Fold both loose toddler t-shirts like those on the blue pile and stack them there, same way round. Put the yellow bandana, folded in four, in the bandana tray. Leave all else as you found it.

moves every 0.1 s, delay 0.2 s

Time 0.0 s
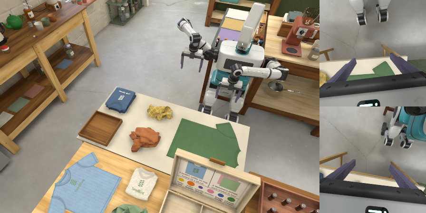C550 R558757551500600500595500469128e545705624 L618775490500600500595500469128e692719495

hold
B501500497
B503500488
B506500476
L499500500 B508500465
B511499454
R500500501 B513499445
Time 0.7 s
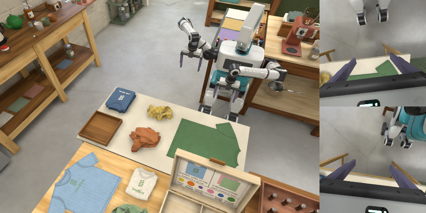C550 R555757555500600500593500464128e545705627 L612775490500600500593500464128e688719492

B515499437
R500500501 L499500501 B517499431
B518499427
B518499424
B518499423
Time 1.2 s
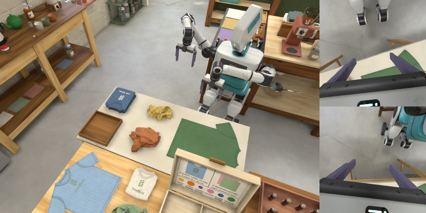C550 R548757571500600500584500446128e553705644 L590775496500600500584500446128e662719482

B518499424
B518499427
B517499432
B515499438
B513499446
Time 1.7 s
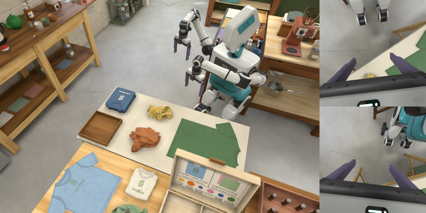C550 R542757597500600500563500423128e568705664 L559775513500600500563500423128e627719477

R500500500 B510499456
L500500499 B508500466
L501500499 B505500477
R500500499 B503500489
R500500499 L500500499 B502500503
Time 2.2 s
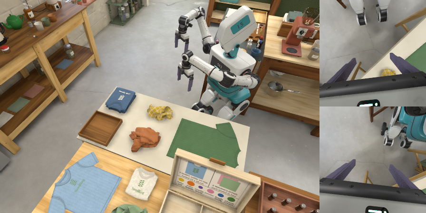C550 R542757612500600500549500413128e581705674 L544775527500600500549500413128e603719480

L500500499 B505500516
B509500530
R499500499 L500500499 B514501543
R499500499 B517501554
L500500498 B520501562
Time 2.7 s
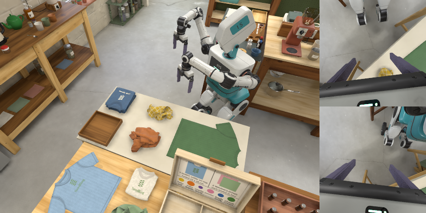C550 R538757605500600500553500415128e576705671 L544775520500600500553500415128e603719477

R500500499 B522501568
B524501572
R500500499 B524502574
B523502572
L501500500 B521501567
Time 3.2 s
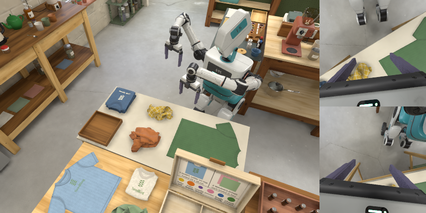C550 R523757570500600500573500432128e545704645 L551775489500600500573500431128e618719463

B518501559
B515501550
L500500501 B512501539
R500500501 B508500525
L499500501 B504500511
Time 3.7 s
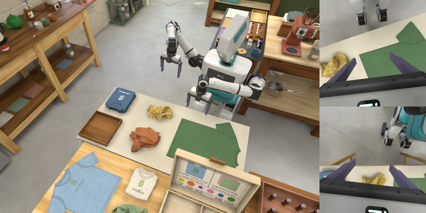C550 R518757536500600500587500450128e521704612 L564775464500600500586500450128e636719454

R500500502 L499499502
hold
hold
L500500499
hold
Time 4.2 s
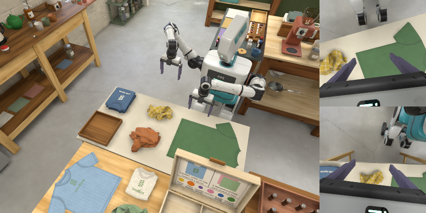C550 R518757532500600500588500453128e518705606 L566775461500600500588500452128e639719452

hold
L505500499500496500460
L512501499500492500460
L519502498500487500460
L523502497500483500500
L524503497500482500460
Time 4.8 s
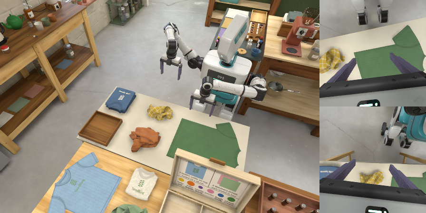C550 R518757532500600500588500453128e518705606 L569775460500600500592500460126e642719451

L524504497500482500460
L523504497501482500463
L522504497501482500500
L522504497500482499500
L522504498500481499500e521495498
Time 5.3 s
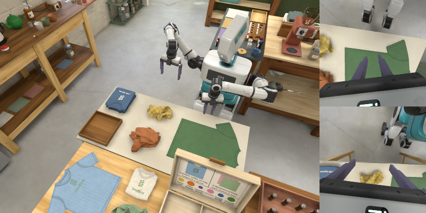C550 R518757532500600500588500453128e518705606 L582777459499600500600501494038e655717447

L521505498500481500500e521495499
L520506497500482500500
L519506498501482499500
L518506498501482500500
L519506498500482500500
